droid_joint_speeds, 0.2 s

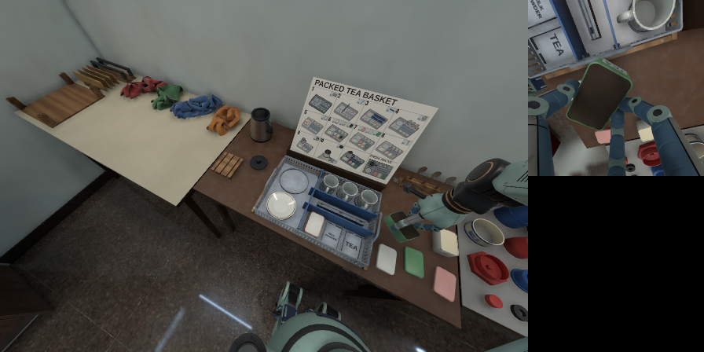R joints 11 16 114 2 41 33, 410 -86 149, 1 0 -100, 69 -72 1, 37, tips 0 -58 148, 9 7 148, -8 7 147. Torso joints 263. Base. Head 28 58. Camera 34 243 698, 47 25 -85, 48 -88 0

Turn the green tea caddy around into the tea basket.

[-0.13, -0.21, 0.24, 0.00, -0.02, -1.27, 0.84, 0.000, 0.000, 0.000, 0.000, 0.000, 0.000, 0.000, 0.000, 0.000, 0.000, 0.000, 0.000, 0.00, 0.00, 0.00]
